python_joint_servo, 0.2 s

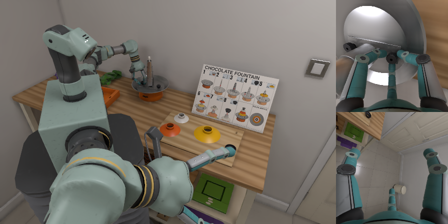R joints 95 116 -35 135 -88 92 -126, 258 -403 447, 80 19 -57, 46 -81 36, 142, tips 0 -82 147, 71 41 147, -71 41 147. L joints 32 85 -36 63 131 -95 -5, 372 680 94, 19 -18 -97, -97 11 -21, 28, tips 0 22 147, 19 -11 147, -19 -11 147. Torso joints 411. Camera 103 -636 820, 26 76 -59, 95 -32 0
right.servo_j([1.658, 2.018, -0.612, 2.354, -1.534, 1.612, -2.195])
right.gripper.move(0.142)
right.move_thumb(0.000, -0.082, 0.147)
right.move_index(0.071, 0.041, 0.147)
right.move_middle(-0.071, 0.041, 0.147)
left.servo_j([0.567, 1.486, -0.629, 1.093, 2.285, -1.661, -0.087])
left.gripper.move(0.028)
left.move_thumb(0.000, 0.022, 0.147)
left.move_index(0.019, -0.011, 0.147)
left.move_middle(-0.019, -0.011, 0.147)
torso.move(0.411)

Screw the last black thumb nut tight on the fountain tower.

left.servo_j([0.551, 1.484, -0.608, 1.089, 2.288, -1.666, -0.351])
left.gripper.move(0.019)
left.move_thumb(0.000, 0.017, 0.147)
left.move_index(0.014, -0.009, 0.147)
left.move_middle(-0.013, -0.008, 0.147)
